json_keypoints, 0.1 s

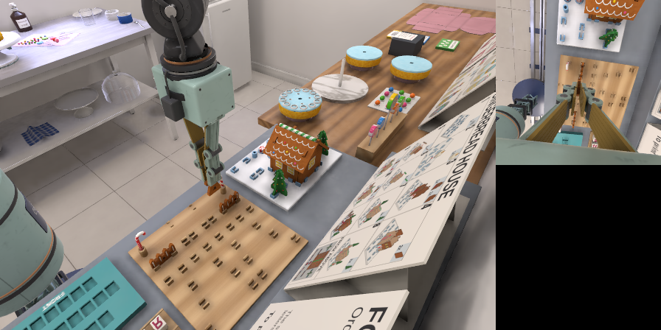R 454 -482 1045, -1 -1 -100, 0 -100 1, 7. Base. Camera 178 -880 1494, 52 53 -67, 67 -74 -6
{"arm": {"points": [455.1, -480.8, 1164.7, 453.9, -468.5, 1044.7, 453.9, -495.0, 1044.9]}, "base": [0.0, 0.0, 0.000]}

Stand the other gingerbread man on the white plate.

{"arm": {"points": [510.6, -479.5, 1176.0, 510.3, -465.6, 1056.1, 510.4, -492.4, 1056.0]}, "base": [0.1, 0.0, 0.000]}
